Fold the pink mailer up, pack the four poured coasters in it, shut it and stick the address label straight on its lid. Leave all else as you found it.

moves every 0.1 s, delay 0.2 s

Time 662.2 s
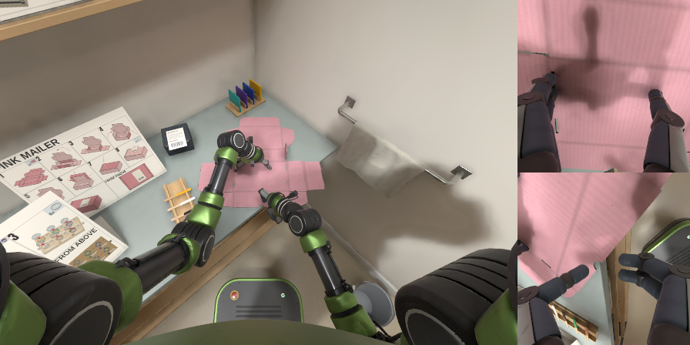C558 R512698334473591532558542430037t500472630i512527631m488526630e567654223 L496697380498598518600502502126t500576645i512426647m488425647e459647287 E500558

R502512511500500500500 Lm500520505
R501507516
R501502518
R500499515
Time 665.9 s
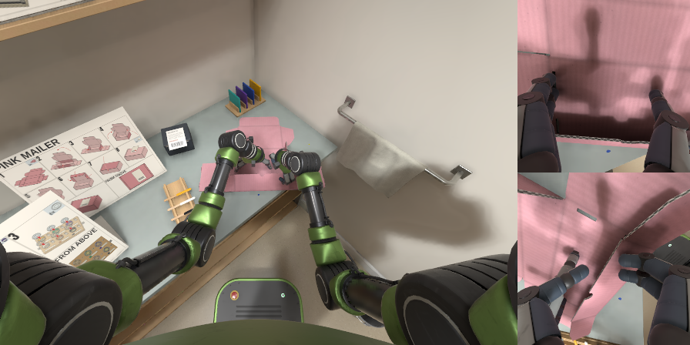C558 R524691369490598516554518418037t500472630i512526630m488526630e555656264 L497697381497598519600502504126t500576645i512426647m488427647e459647287 E500558

hold
Lt500479507m500518505
hold
Ri500499505
Lt500479507
hold
Lt500479507
Lt500478507
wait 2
Ri500500506
Lm500519506
hold
Lt500478506
Ri500500505
hold
R502508503
R502503499
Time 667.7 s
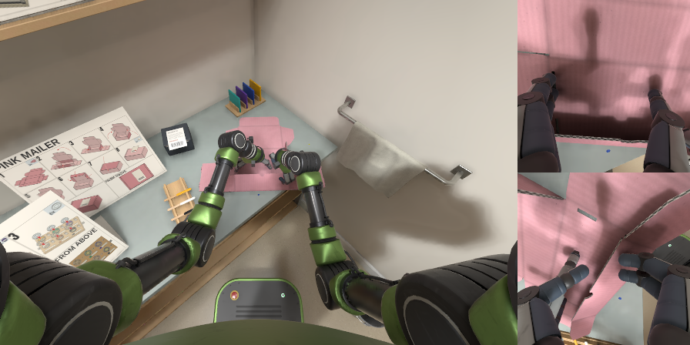C558 R524691369490598516554518418037t500472630i512527631m488526630e555656264 L497697381498598519600502503126t500575645i512426647m488426647e459647287 E500558

R502498493
R502493485
R502491478i500502503
R501491472i500504502
R501492470i500504500
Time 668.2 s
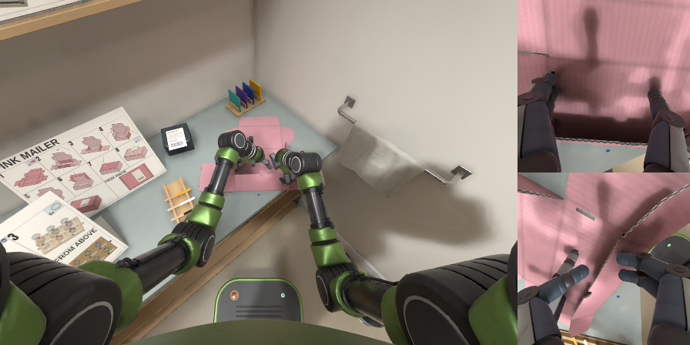C558 R524689366490598516555519419036t500472630i512524633m488526630e556656260 L497697380498598518600501503126t500575646i512426647m488425647e459648286 E500558

R500495472
R500497476i500501499 Lt500480506
R501498478i500500498
R501499480i500499497
